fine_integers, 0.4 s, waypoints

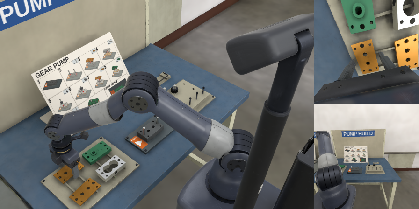R 541 332 31, 0 0 -100, -100 -6 0, 73. Base. Camera -222 700 1081, 49 -55 -67, -74 -68 2
54140,33243,3097,22813,-21557,25,7275,0,0,0

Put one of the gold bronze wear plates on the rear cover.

54159,33134,3116,22812,-21561,26,3407,18,59,-5
